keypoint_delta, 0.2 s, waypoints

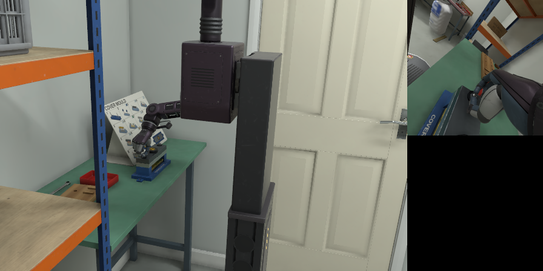R -231 571 1514, -3 100 -7, -43 -7 -90, 2, tips 15 29 90, 15 50 92, 5 37 58, -8 34 52, -17 33 47. Base. Camera 663, 1 30 96, 100 -4 0

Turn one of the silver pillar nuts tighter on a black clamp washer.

R501506500497500495499500505t504525481i506474479m500500498r500500498l500500499 B500500500
